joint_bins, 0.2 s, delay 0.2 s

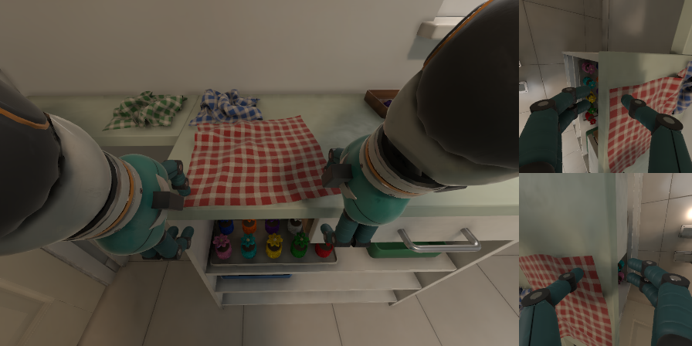R joints 96 41 -117 126 39 -65 -55, 375 -111 805, 43 0 -90, -90 0 -43, 62, tips 0 -41 145, 12 39 146, -12 39 146. L joints 92 40 -118 131 -151 74 131, 359 116 805, 51 0 -86, 86 0 51, 44, tips 0 31 145, 12 -29 147, -12 -30 147. Torso joints 485. Base. Head 0 44. Camera 190 0 1046, 72 0 -69, 0 -100 0

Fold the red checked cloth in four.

127 128 128 127 128 129 127 131 128 128 128 128 128 128 128 128 128 128 128 128 127 130 125 126 87 128 128 128 128 128 128 128 128 128 128 128 128 128 128 128
